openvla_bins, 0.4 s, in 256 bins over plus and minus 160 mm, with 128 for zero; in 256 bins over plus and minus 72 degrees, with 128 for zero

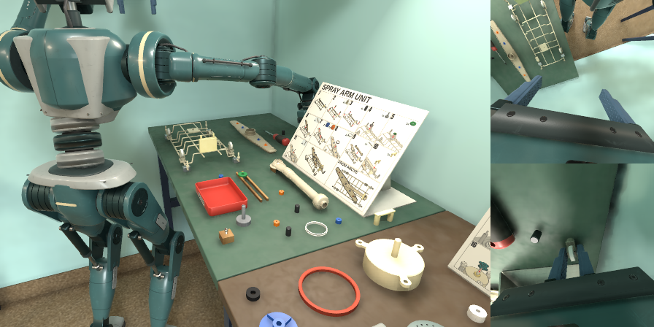R 275 -98 1264, 13 97 22, 85 -22 48, 20. L -386 -550 1127, -2 91 42, -99 -8 14, 110. Base. Camera 466, 0 -91 -42

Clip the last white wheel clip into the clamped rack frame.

128 127 127 128 128 128 0 128 128 128 128 128 128 255 128 128 128
